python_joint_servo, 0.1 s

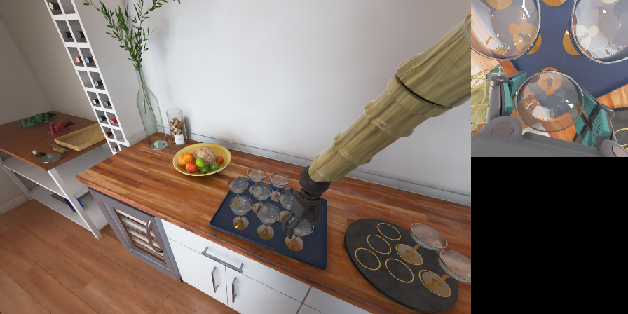R joints 141 -6 23 118 -23 -25 -3, 603 -2 108, 0 1 -100, 71 -70 0, 89. Torso joints 742. Base. Camera 131 37 695, 75 35 -56, 42 -91 0
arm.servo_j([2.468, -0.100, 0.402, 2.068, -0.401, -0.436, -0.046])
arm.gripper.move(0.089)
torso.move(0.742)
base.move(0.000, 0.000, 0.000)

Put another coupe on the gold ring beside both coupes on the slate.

arm.servo_j([2.495, -0.080, 0.400, 2.076, -0.390, -0.458, -0.042])
arm.gripper.move(0.079)
